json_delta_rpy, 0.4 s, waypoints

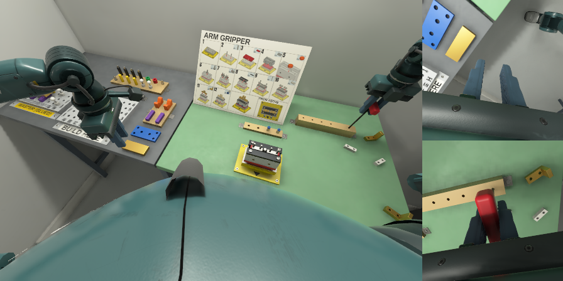R 469 -607 135, 0 0 -100, -42 -91 0, 17. L 399 210 182, 0 0 -100, -100 -1 0, 24. Base. Head -6 55. Camera 101 -8 559, 57 -6 -82, -11 -99 0

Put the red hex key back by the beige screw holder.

{"right": {"position": {"x": 0.0, "y": 0.5, "z": -9.1}, "rotation": {"roll": 0.0, "pitch": -0.1, "yaw": 0.0}, "grip": 0.00}, "left": {"position": {"x": 0.0, "y": 0.1, "z": -0.1}}, "base": {"forward": 0.1, "left": -0.1, "turn_left": 0.0}, "head": {"pan": 0.0, "tilt": -0.1}}
